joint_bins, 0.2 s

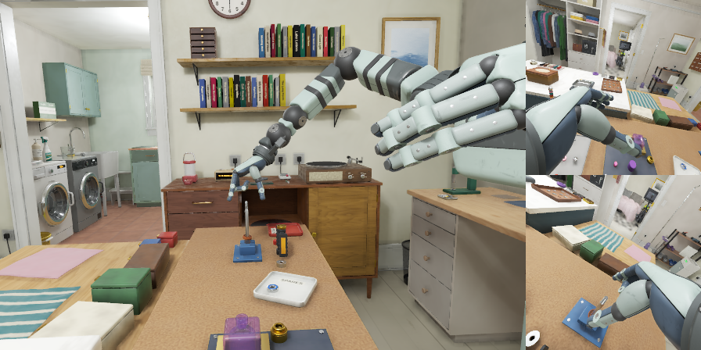R joints 150 56 -10 104 -3 -7 -35, 501 -380 160, 6 41 -91, 99 -13 0, 52, tips 13 -6 104, 13 81 106, 5 37 63, -8 34 55. L joints 130 103 68 143 39 6 -9, 419 220 331, 29 -83 -48, -95 -30 -4, 81, tips 13 10 103, 18 -89 104, 3 -89 105, -11 -90 102. Torso joints 780. Base. Camera 593 450 338, -17 -98 -14, -99 17 -2

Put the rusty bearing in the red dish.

114 131 133 125 123 133 124 123 128 133 121 128 123 123 128 128 128 128 128 128 128 128 128 128 128 128 128 255 128 128 128 128 128 128 128 128 128 128 128 128 128 128 128 128
